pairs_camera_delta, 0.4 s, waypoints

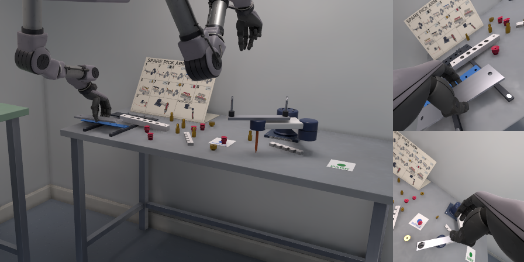R 172 -305 1616, -4 96 29, 46 -24 86, 32, tips 15 23 124, 23 71 125, 5 71 125, -11 40 66, -27 37 59. L -413 -59 1950, 5 97 22, -51 21 -83, 45, tips 15 -17 124, 23 -77 126, 5 -77 126, -13 -77 121, -33 -71 109. Base. Camera 564, 3 -96 -28

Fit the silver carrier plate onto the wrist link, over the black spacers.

R: position x=-1 y=-1 z=+0 rotation rx=-0.1 ry=-0.3 rz=-0.1 grip=+1 thumb thumb_x=+0 thumb_y=-1 thumb_z=+0 index index_x=+0 index_y=-1 index_z=+0 middle middle_x=+0 middle_y=+0 middle_z=+0 ring ring_x=+0 ring_y=+1 ring_z=-1 little little_x=+0 little_y=+0 little_z=+0 | L: position x=+32 y=-50 z=-4 rotation rx=-0.5 ry=+15.5 rz=+4.6 grip=-15 thumb thumb_x=+2 thumb_y=-32 thumb_z=-9 index index_x=-1 index_y=+18 index_z=-4 middle middle_x=+0 middle_y=+10 middle_z=-3 ring ring_x=+0 ring_y=+4 ring_z=-1 little little_x=+0 little_y=+0 little_z=+0 | base forward=+0 left=+0 turn_left=+0.0
